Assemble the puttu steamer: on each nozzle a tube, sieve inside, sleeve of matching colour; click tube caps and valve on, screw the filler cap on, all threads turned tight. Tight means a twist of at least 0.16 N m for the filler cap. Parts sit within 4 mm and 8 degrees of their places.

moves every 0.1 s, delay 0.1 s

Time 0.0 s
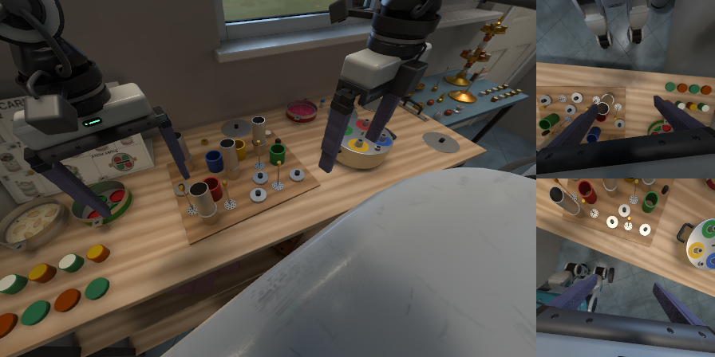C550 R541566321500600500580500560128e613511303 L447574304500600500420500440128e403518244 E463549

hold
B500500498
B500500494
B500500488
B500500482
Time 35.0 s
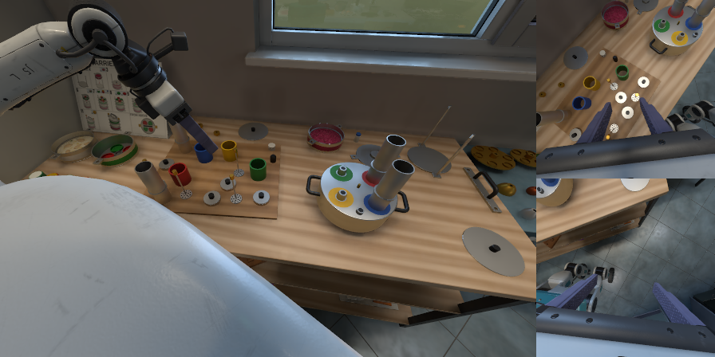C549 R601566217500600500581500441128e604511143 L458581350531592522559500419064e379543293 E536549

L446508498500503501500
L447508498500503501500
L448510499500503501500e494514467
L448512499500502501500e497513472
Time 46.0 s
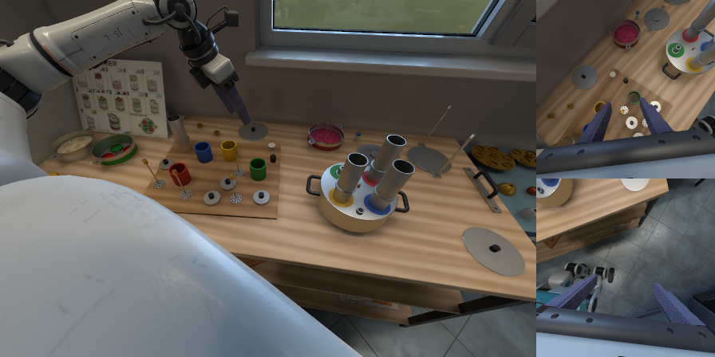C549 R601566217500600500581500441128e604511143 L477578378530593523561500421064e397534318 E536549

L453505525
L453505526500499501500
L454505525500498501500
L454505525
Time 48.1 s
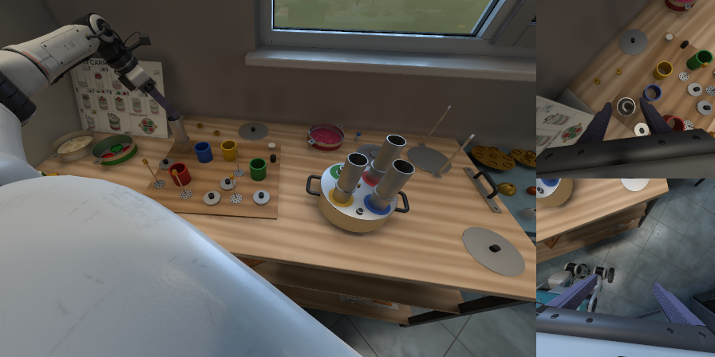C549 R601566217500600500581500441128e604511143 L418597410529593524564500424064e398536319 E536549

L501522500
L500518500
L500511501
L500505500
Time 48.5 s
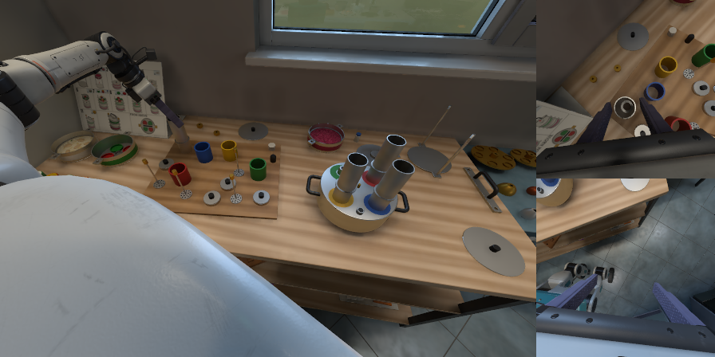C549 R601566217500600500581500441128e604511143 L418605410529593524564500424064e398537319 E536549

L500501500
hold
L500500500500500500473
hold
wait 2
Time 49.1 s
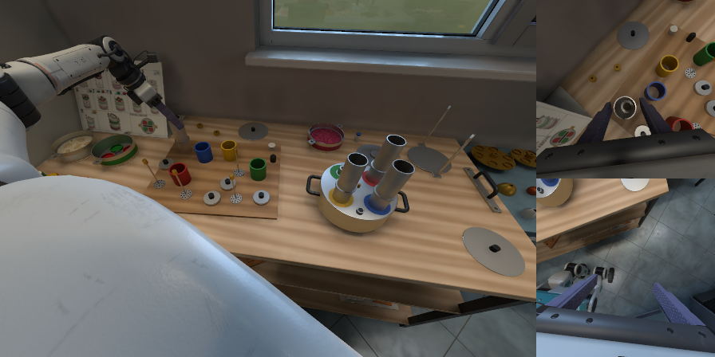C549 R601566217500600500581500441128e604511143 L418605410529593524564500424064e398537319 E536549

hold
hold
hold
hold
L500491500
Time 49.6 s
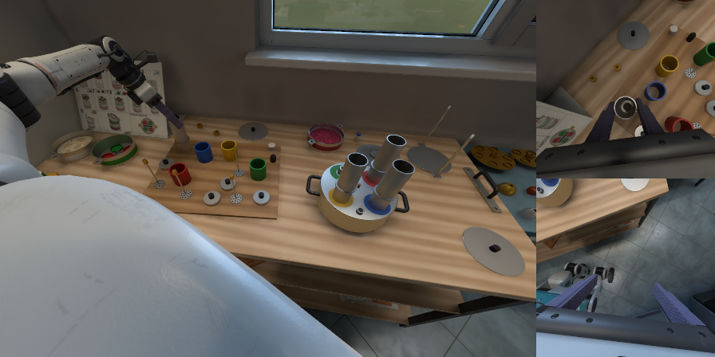C549 R601566217500600500581500441128e604511143 L418605410529593524564500424047e398537319 E536549

L501482500
L506471498
L512464496
L525465492
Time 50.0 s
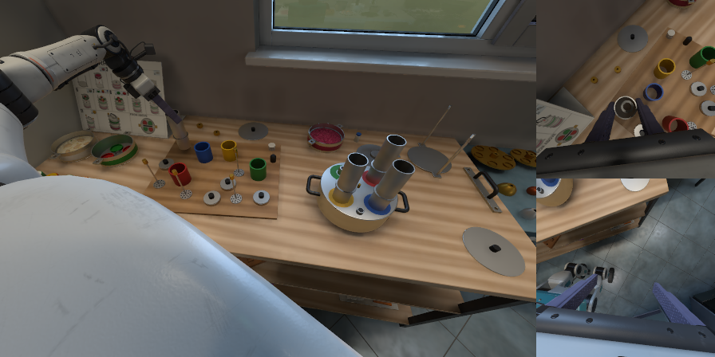C549 R601566217500600500581500441128e604511143 L420596409529593524564500424047e397535318 E536549

L537471488500500500500
L544478485
L547484483
L549489483
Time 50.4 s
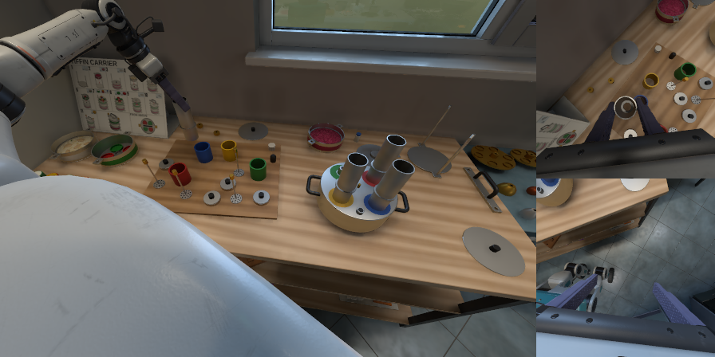C549 R601566217500600500581500441128e604511143 L436585404528593524565501424047e395534317 E536549

L550493483
L550495482
L550494482
L550494483500499499500e513495510
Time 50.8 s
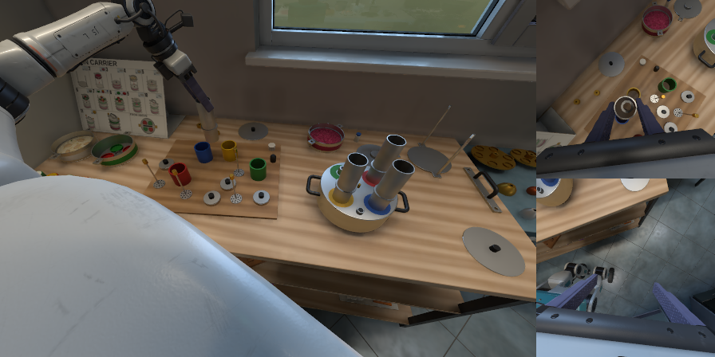C549 R601566217500600500581500441128e604511143 L458581396528593524565500424047e398534319 E536549

L549494483e515494512
L550494483e518496514
L550495483e521496515
L550495483e523494515
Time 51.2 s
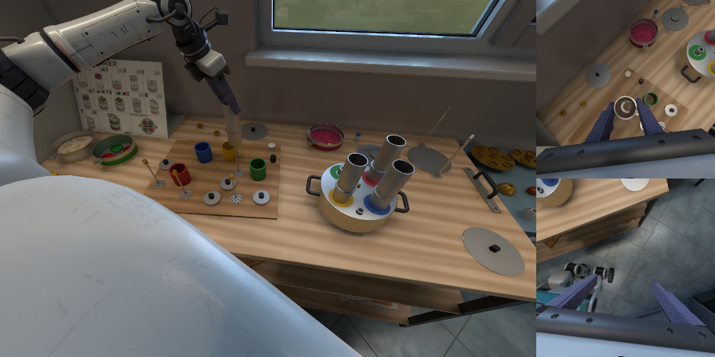C549 R601566217500600500581500441128e604511143 L480579388528593525566500424047e406532325 E536549

L549495482
L549495483
L550495483
L550496483
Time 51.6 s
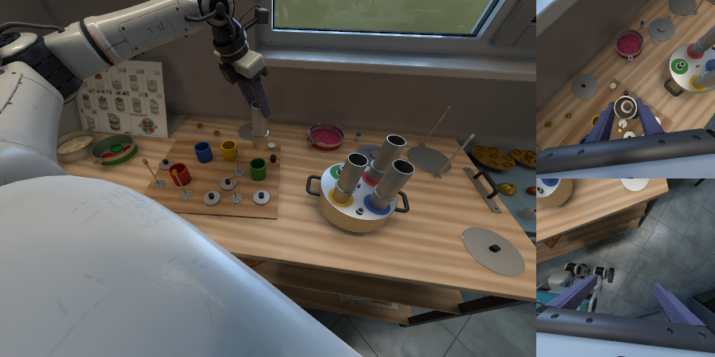C549 R601566217500600500581500441128e604511143 L502577380528593525565500424047e419530332 E536549

L549496482
L549496482
L549496483500499500500
L550497483e543491506
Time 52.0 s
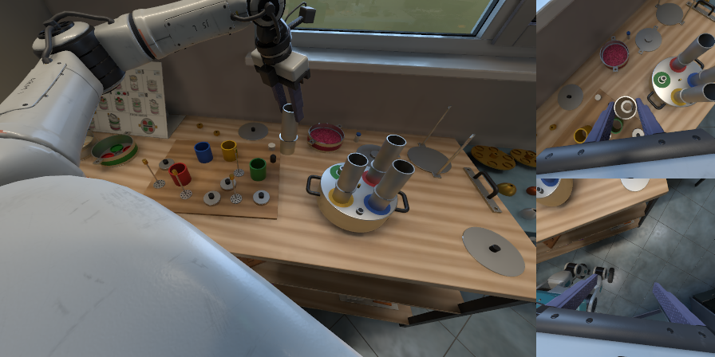C549 R601566217500600500581500441128e604511143 L521576373528593524566500424047e432528336 E536549

L549498483
L545498484
L539499486
L528500490
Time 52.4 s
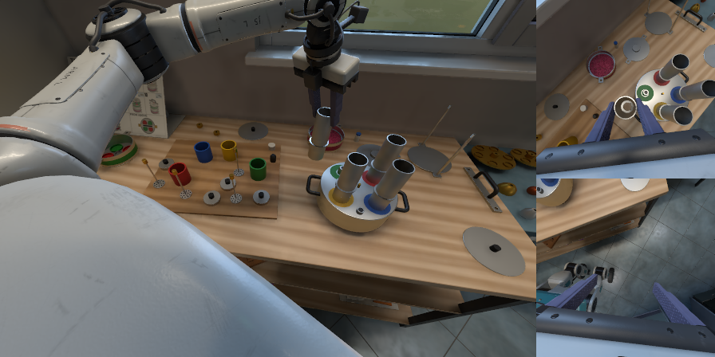C549 R601566217500600500581500441128e604511143 L545575365528593524566500425047e455525337 E536549

L517500494
L507500498
hold
hold
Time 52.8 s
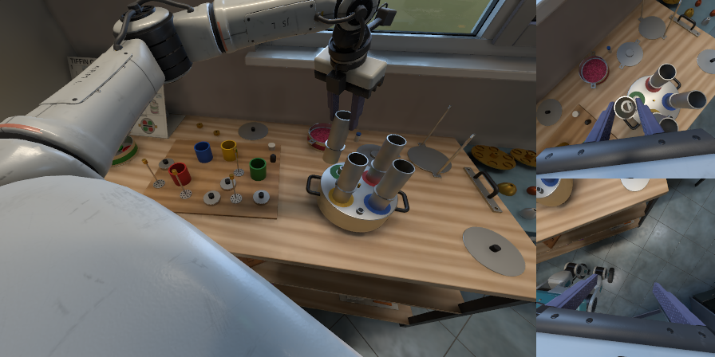C549 R601566217500600500581500441128e604511143 L551575363528593525566500425047e459525337 E536549

hold
hold
L506499497
L514499495
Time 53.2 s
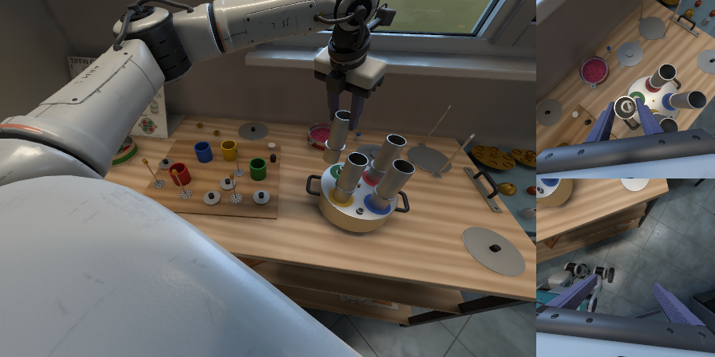C549 R601566217500600500581500441128e604511143 L552575363528593524566500425047e460525337 E536549

L520502493
L522505492
L517510494
L509513497
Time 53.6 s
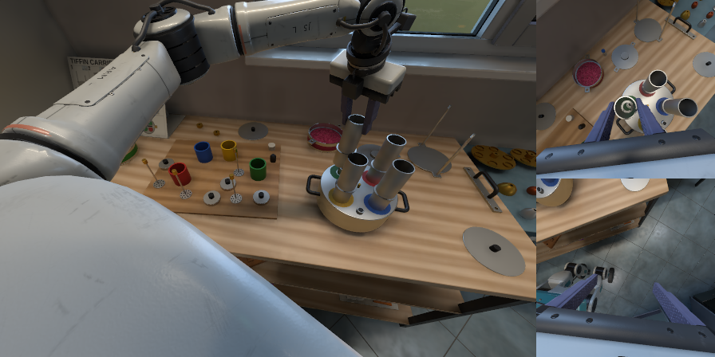C549 R601566217500600500581500441128e604511143 L561577360528593524566500425047e468525335 E536549

L503513499
L501512499
L500512500
L499512500
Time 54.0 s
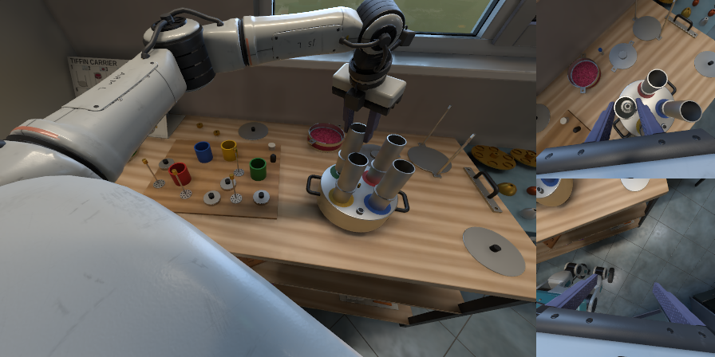C549 R601566217500600500581500441128e604511143 L562583359528593524566500425047e468528336 E536549

L499511500
L499508500
hold
L500501500
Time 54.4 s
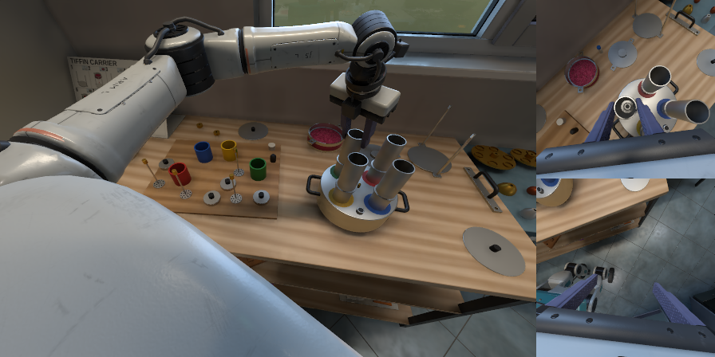C549 R601566217500600500581500441128e604511143 L561587359528593524566499425047e468530336 E536549

hold
hold
L500501500500500500513
hold
hold
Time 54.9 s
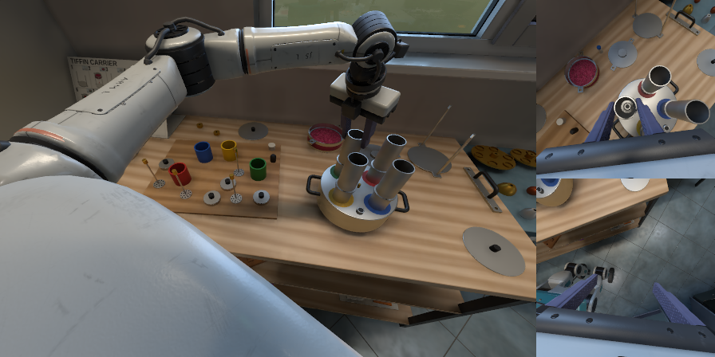C549 R601566217500600500581500441128e604511143 L562587359528593524566499425047e468530336 E536549

hold
L500500500
hold
L500494500
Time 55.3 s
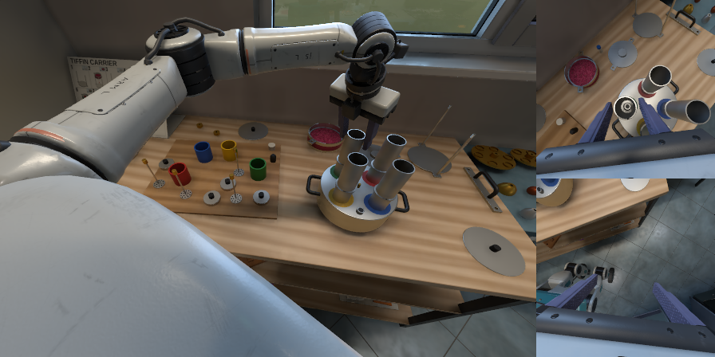C549 R601566217500600500581500441128e604511143 L561587359528593524566500425060e468530336 E536549

L500486500
L499479500
L498475500
L489477499500500500470
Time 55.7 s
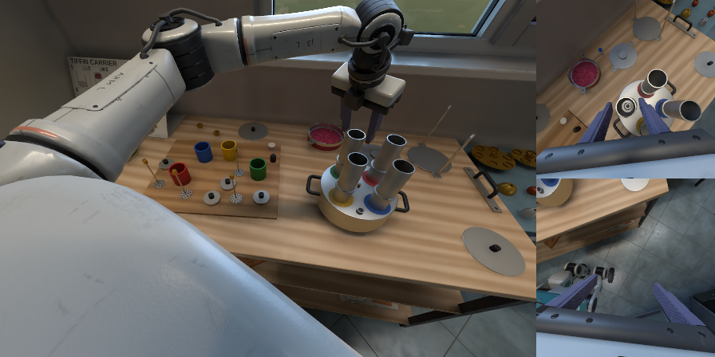C549 R601566217500600500581500441128e604511143 L561579359528593525566500425060e468526336 E536549

L476485496
L462495495
L452501494500499501500e453498504
L447505492
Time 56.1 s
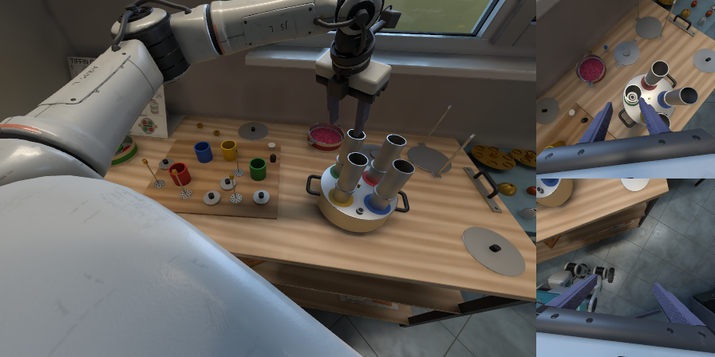C549 R601566217500600500581500441128e604511143 L549575358529592525566500425055e458525337 E536549

L446509491
L446510492
L446511492498499501500
L447512492
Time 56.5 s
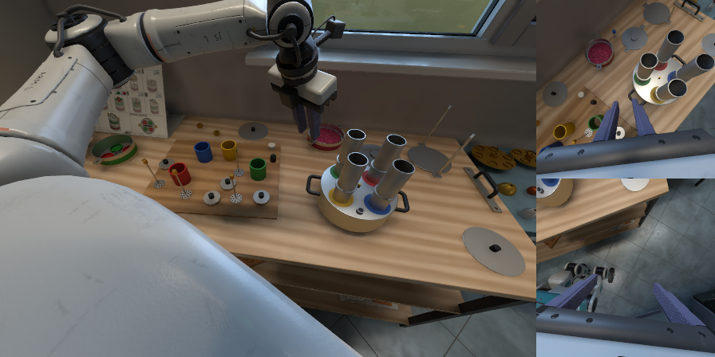C549 R601566217500600500581500441128e604511143 L522579354528593525567500426030e429528335 E536549

L447513492
L447513492
L447513492
L448514493499499501500
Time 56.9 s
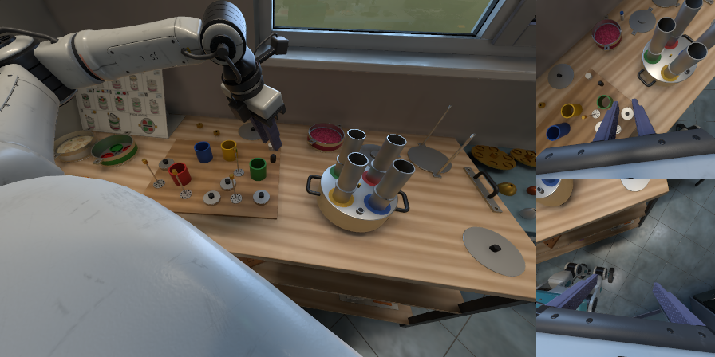C549 R601566217500600500581500441128e604511143 L499584350528593525567500426030e406532325 E536549

L449516493
L455521493
L465527495
L478527497
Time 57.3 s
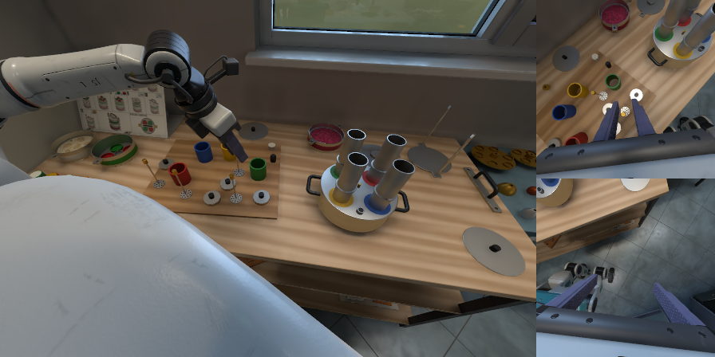C549 R601566217500600500581500441128e604511143 L479593348527593525568499427030e389535310 E536549

L490521498
L498512499
L500505500
L500501500
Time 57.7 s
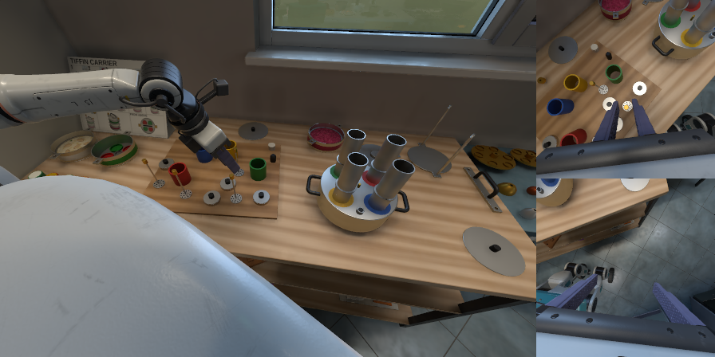C549 R601566217500600500581500441128e604511143 L476599347527593524568500427030e387536307 E536549

hold
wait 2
L500509500
L500519500
L500520500
